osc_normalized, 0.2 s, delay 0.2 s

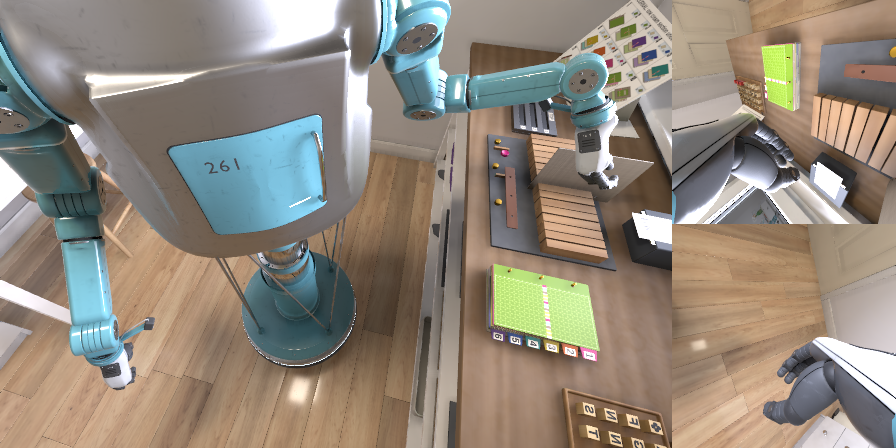R 144 -444 619, -51 -20 -84, 86 -24 -46, 40, tips 15 19 125, 21 74 125, 4 75 126. L 218 688 978, 24 79 -56, -74 53 42, 12, tips 16 -34 124, 21 -60 125, 5 -61 125. Base. Camera 453 2 1464, -52 18 -84, 33 94 0

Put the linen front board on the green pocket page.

[0.000, 0.000, 0.000, 0.000, 0.000, 0.000, 0.16, 0.000, 0.000, 0.000, 0.000, 0.000, 0.000, 0.000, 0.000, 0.000, -0.180, 0.232, -0.066, -0.144, -0.182, 0.020, 0.75, 0.000, 0.000, 0.000, 0.000, 0.000, 0.000, 0.000, 0.000, 0.000, 0.000, 0.000, 0.000]
